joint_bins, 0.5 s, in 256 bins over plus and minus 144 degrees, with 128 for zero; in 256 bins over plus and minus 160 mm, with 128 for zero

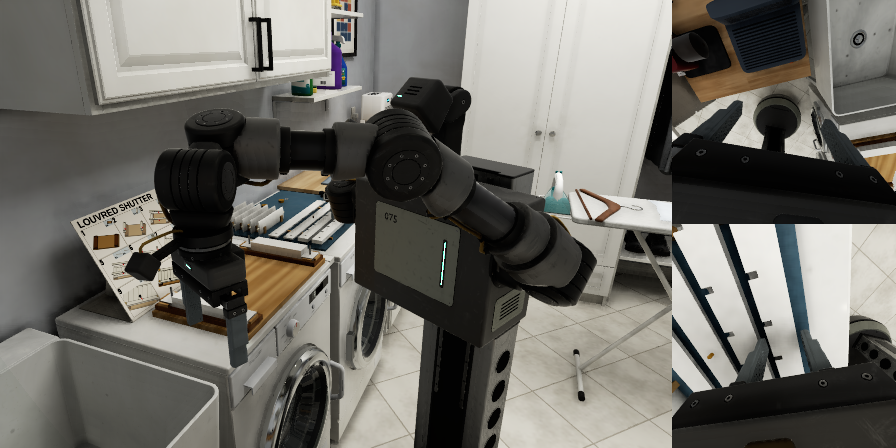R joints 69 139 -134 54 -46 44 -10, -325 -740 45, 0 0 -100, -45 89 0, 46. L joints 132 -16 -147 46 -75 75 139, 605 59 335, 0 0 -100, 0 -100 0, 110. Torso joints 691. Base. Camera 825 552 692, -61 -70 -37, -75 66 0

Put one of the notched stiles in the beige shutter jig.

130 128 127 127 128 127 128 73 128 128 128 128 128 128 128 255 128 128 128 128
